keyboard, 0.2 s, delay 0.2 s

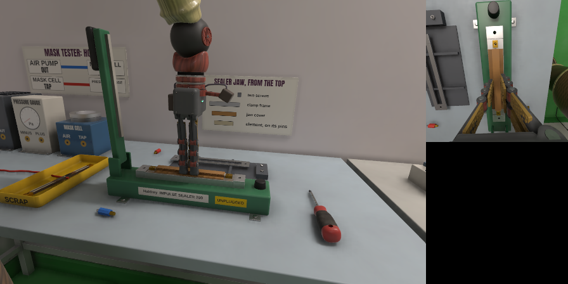R -48 208 510, 0 100 1, -19 0 -98, 16. Base. Camera 296, 1 29 96, 100 -3 0

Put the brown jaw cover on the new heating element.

> d1 z12
